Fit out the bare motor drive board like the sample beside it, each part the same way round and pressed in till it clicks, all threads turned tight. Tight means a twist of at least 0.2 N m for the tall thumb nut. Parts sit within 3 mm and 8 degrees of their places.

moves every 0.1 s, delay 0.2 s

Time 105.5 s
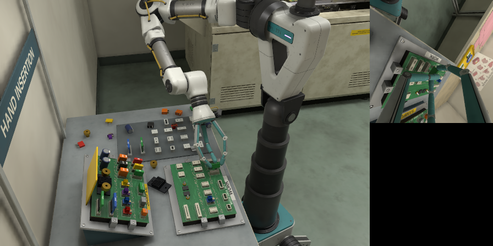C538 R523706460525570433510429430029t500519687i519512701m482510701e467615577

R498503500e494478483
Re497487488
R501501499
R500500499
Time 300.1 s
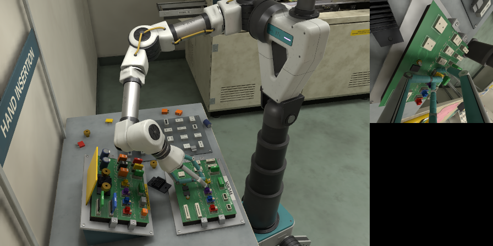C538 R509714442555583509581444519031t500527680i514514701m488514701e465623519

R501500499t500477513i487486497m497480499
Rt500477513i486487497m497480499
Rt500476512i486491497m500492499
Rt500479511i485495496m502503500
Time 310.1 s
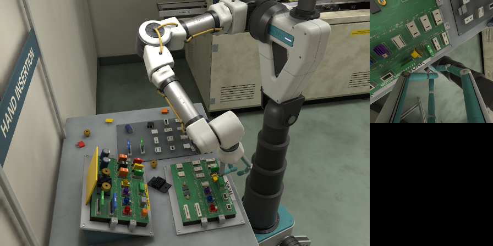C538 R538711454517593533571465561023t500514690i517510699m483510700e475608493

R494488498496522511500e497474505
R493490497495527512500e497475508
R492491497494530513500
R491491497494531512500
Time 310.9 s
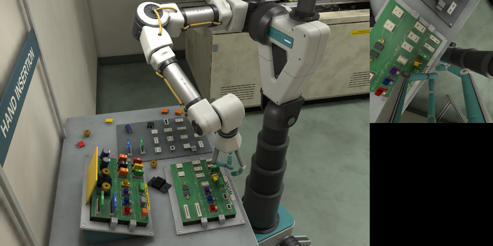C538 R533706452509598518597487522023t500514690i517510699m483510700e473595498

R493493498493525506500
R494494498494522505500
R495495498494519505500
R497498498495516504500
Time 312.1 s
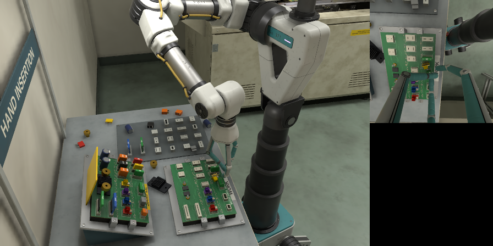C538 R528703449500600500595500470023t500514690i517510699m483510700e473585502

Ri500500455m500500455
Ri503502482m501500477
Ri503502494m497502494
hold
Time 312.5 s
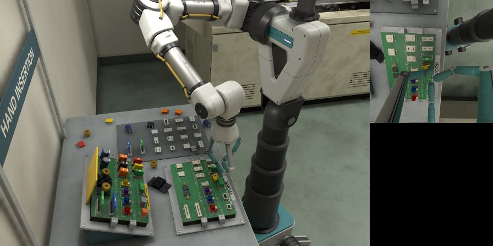C538 R528703449500600500595500470006t500501699i512507649m488507649e472585502

hold
hold
hold
hold
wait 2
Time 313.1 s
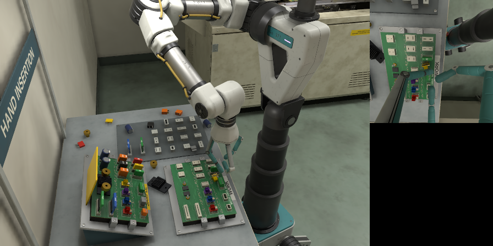C538 R528703449500600500595500470009t500501700i514508646m487508646e472585502

R501504500
R501509500
R501514500
R502515500
R502511500
hold
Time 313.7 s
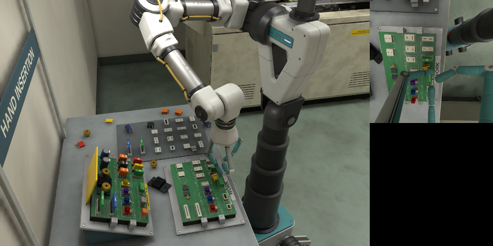C538 R528706449500600500595500470009t500501700i514508646m487508646e472587501

hold
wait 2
R502501500
R501503500
R501505500
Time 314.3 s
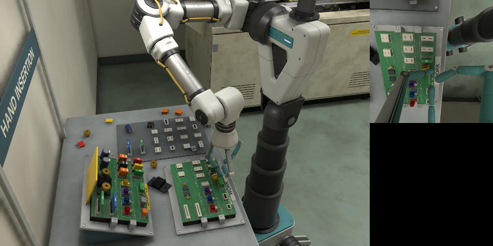C538 R528709449500600500595500470009t500501700i514508646m487508646e472589500

R501505500
R501505500
R499505502
R498505503
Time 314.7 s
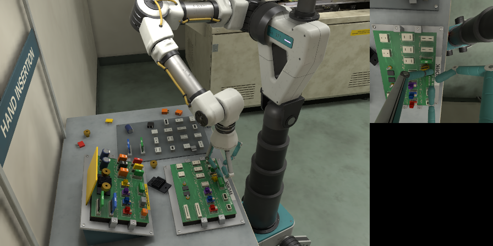C538 R528710449500600500595500470009t500501700i514508646m487508646e472590500

R497504504
R496502504
R496501505
R496500504t500498501
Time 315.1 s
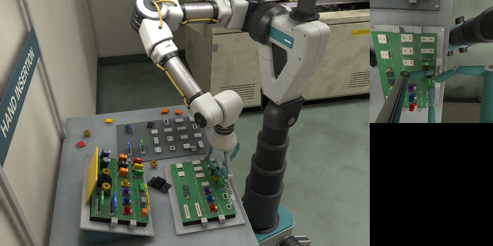C538 R527712450500600500595500470009t500501699i514508646m487508646e472591500

hold
hold
hold
Rt500497501
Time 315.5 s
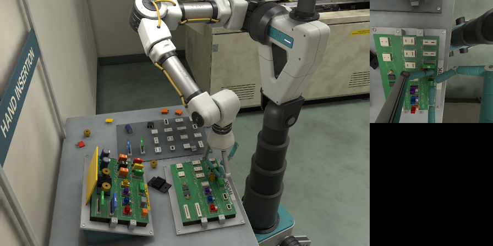C538 R525712451500600500595500470009t500502699i514508646m487508646e471591502

hold
R501497500t500496501
R502494499
R503487498
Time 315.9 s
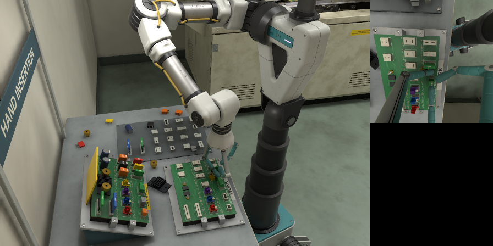C538 R525712452500600500595500470009t500502699i514508646m487508646e471591502

R504479498t500501500
R503480498
hold
R502494499t500501500
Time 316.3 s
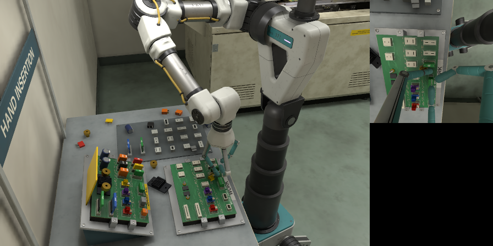C538 R526709451500600500595500470010t500498700i514508646m487508646e471589503

hold
hold
hold
hold
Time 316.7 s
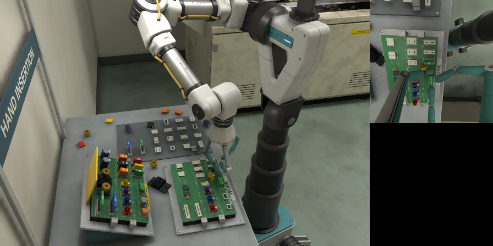C538 R526706451500600500595500470008t500500700i514508646m487508646e471587504

hold
R497499499501495504500
R492499498502490508500
R487499497503485512500
R484499497505482514500e518484475
R484499497506482515500
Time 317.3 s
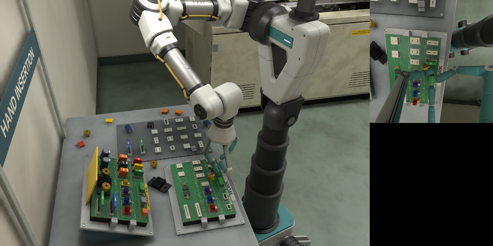C538 R524706451496600501597504476008t500500700i514508646m487508646e472586502

R485499498506483514500
R488499498505485512500
R490499498504488509500
R494499499503492506500
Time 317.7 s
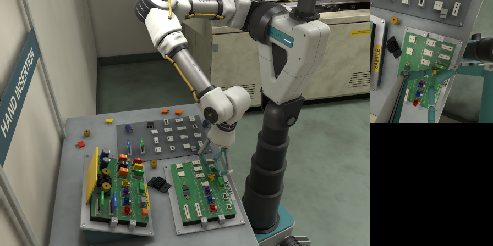C538 R518706450480598505598520495008t500500700i514508646m487508646e478581494

hold
hold
hold
hold
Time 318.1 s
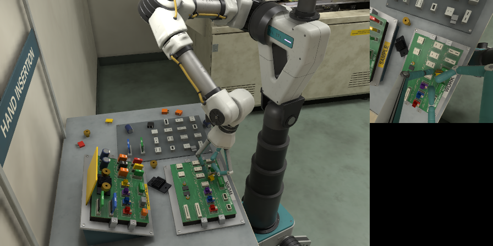C538 R515705450473596505596527505008t500500700i514508646m487508646e481580490

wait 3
R501506499
R501511499
R501511499
R501507499
hold
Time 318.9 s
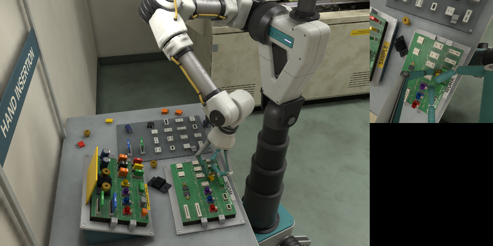C538 R515707450473596506596527505008t500500700i514508646m487508646e481581490

hold
hold
hold
R501501500
R501504500
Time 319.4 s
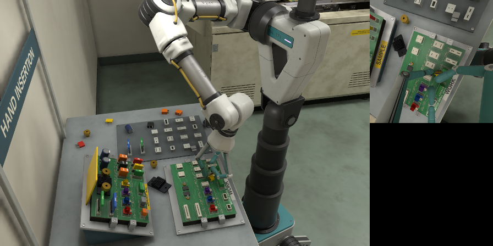C538 R515709450473596505596527505008t500500700i514508646m487508646e481582489

R501506500
R502506500
hold
hold
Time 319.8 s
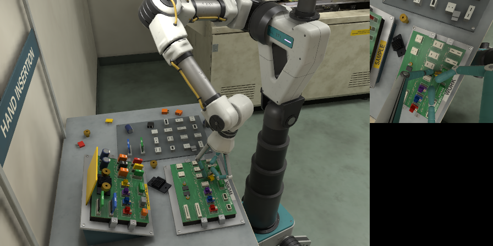C538 R515710450473596505596527505008t500500700i514508646m487508646e481583489

R503501499
R504502498
R506503498
R506503498
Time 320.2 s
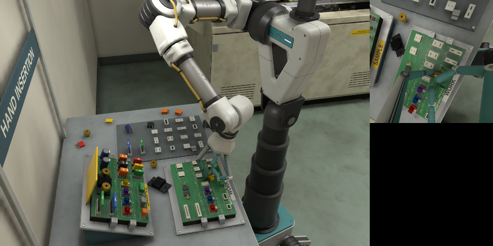C538 R515711450473596505596527505008t500500700i514508646m487508646e481584488

hold
hold
hold
hold
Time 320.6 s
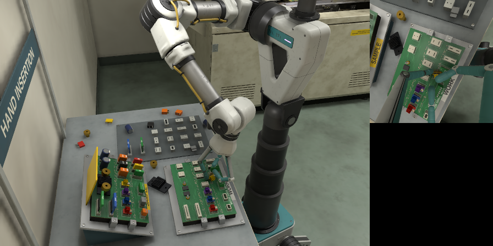C538 R516712450473596505596527505008t500500700i514508646m487508646e482585487

R500496500
R500491500
R499484500
R499479501
R499481500
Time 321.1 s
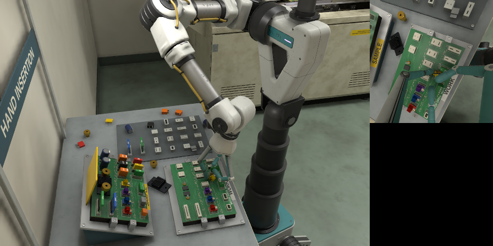C538 R516711450473596505596527505008t500500700i514508646m487508646e482584487

R500488500
hold
hold
hold
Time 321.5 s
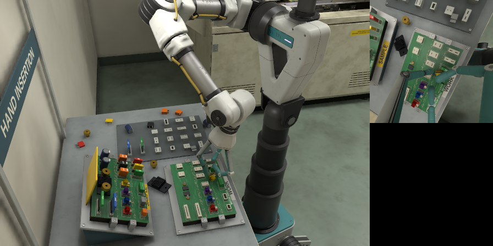C538 R516706450473596505596527505008t500500700i514508646m487508646e481580490

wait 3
R501497500
R501495500
hold
hold
R502498499
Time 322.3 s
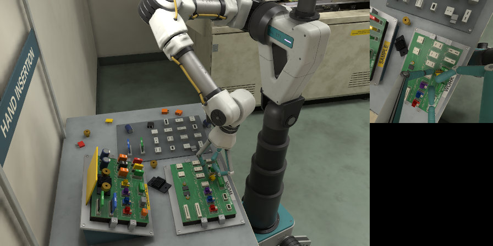C538 R515705450473596505596527505008t500500700i514508646m487508646e481580490

hold
hold
R501496500
R501494500
hold
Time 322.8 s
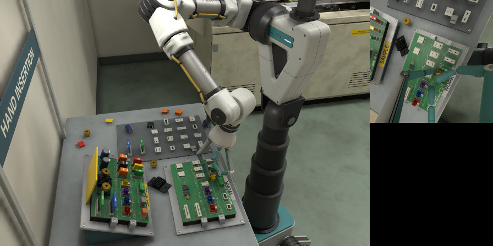C538 R516705450473596505596527505008t500500700i514508646m487508646e481580490

hold
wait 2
Ri492495505m508495505
hold
Ri492495505m508495505
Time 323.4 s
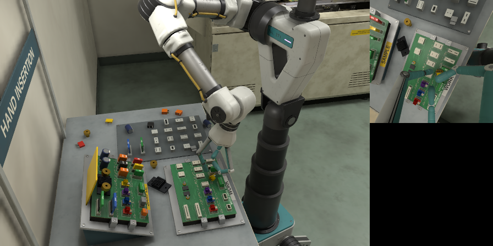C538 R515703450473596505596527505008t500500700i514508646m487508646e481579491

Ri492495504m508495504
Ri491496504m508495504
Ri492496504m508496504
Ri494499505m506498505
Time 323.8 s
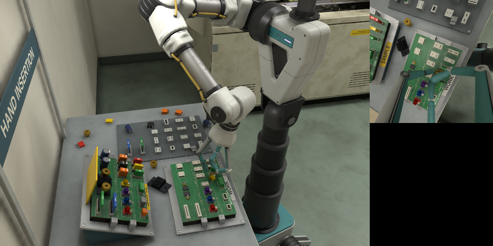C538 R515703450473596505596527505000t500500700i506502653m494502654e481579491

Ri495500506m505500506
Ri497501506m503501506
Ri498502506m502502506
Ri500502507m500502507
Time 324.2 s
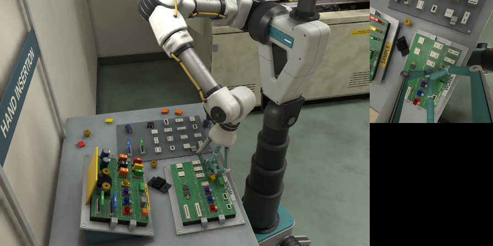C538 R515703450473596505596527505000t500500700i505500664m495500664e481579491

Ri501502507m499502507
Ri503503507m497502507
Ri504503507m496503507
Rt500513492i491495503m509495503
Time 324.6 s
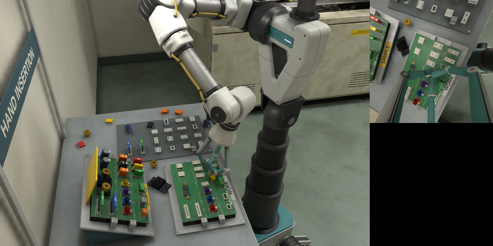C538 R515703450473596505596527505000t500500700i506502674m494503674e481579491

Ri491495503m509495503
Rt500512492i492495503m508495503
Rt500513492i495497504m505498504
Rt500514491i496499505m503499505
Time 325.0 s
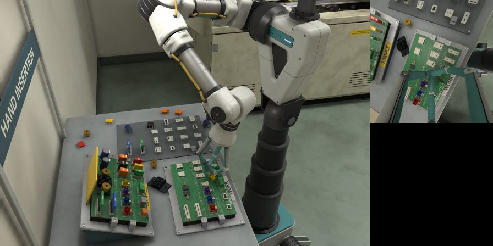C538 R515703450473596505596527505000t500504697i505503681m494503682e481579491

Ri498500505m502500505
Ri499501505m501501505
Ri500501505m500501505
Ri500501505m499501505
Ri501500505m498501505
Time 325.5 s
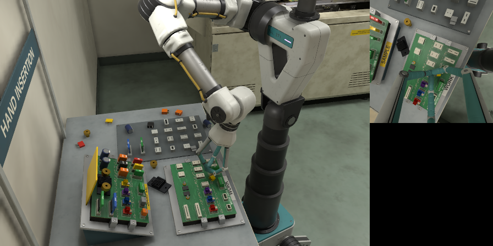C538 R515703450473596505596527505001t500504696i507504688m492504689e481579491

Ri503502505m497502505
Ri505503505m495503505
Ri505503504m496503504
Rm497502502
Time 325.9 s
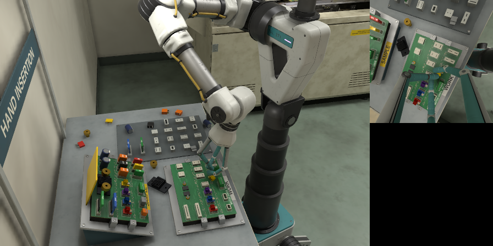C538 R515703450473596505596527505016t500517688i511506696m488506697e481579491

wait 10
R501497500497504498500
R501495501494508496500
R501495503490513492500e483498529
R501496504488517490500
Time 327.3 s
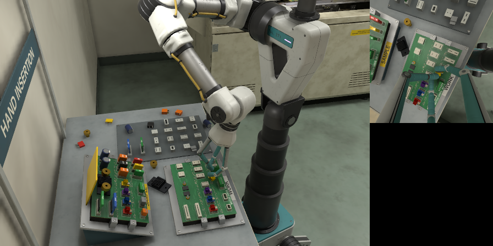C538 R516703450473596505596526504022t500517688i515508699m485509699e481579491

R501498505486520487500
R501500505485522485500
R501500505484524483500
R501500505485526482500
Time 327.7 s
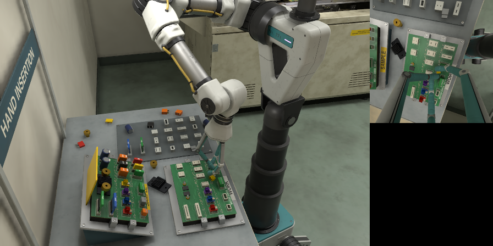C538 R516702451483599497598516485022t500517688i515508699m485509699e475578501

R501501505486526481500
R501501505487525480500e480525563
R501501505489523480500
R501501505490521481500
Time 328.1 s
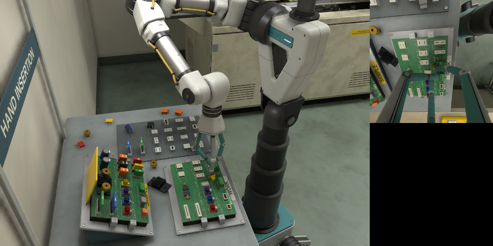C538 R517703451500598483591493458022t500517688i515508699m485509699e466584519

R502501504492519481500
R501501503493518482500
R501501503494517483500
R501503502495515485500
